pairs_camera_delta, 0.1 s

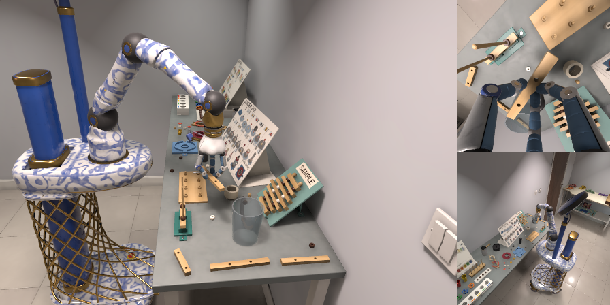R -59 73 1024, -6 89 45, 85 -19 49, 14, tips 0 -21 147, 8 8 144, -9 8 144. Base. Camera 701, 5 -89 -45

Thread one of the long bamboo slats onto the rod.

position x=+0 y=+0 z=+0 grip=-14 thumb thumb_x=+0 thumb_y=+9 thumb_z=-4 index index_x=-3 index_y=-7 index_z=-3 middle middle_x=+3 middle_y=-5 middle_z=-2 | base forward=-2 left=+16 turn_left=+0.0
